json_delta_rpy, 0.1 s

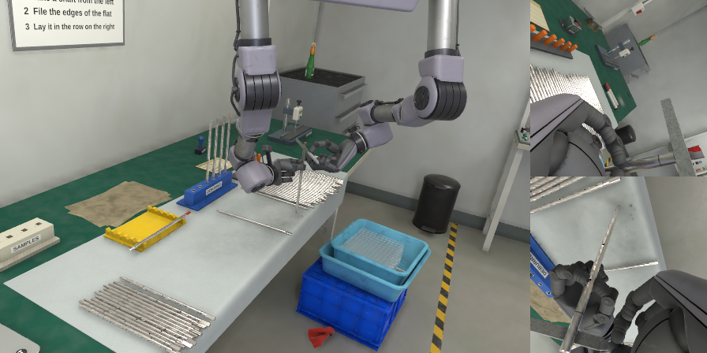R 199 -50 235, 7 99 12, -13 13 -98, 0, tips 15 34 109, 21 52 110, 5 45 62, -12 43 55, -28 40 51. L 256 -67 181, 3 -100 6, -96 -1 27, 0, tips 15 -36 107, 21 -52 109, 5 -45 63, -12 -43 56, -28 -41 51. Base. Camera -938 417 646, 89 -27 -38, -24 -96 11

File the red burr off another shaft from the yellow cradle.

{"right": {"position": {"x": -12.7, "y": -1.9, "z": -0.9}}}
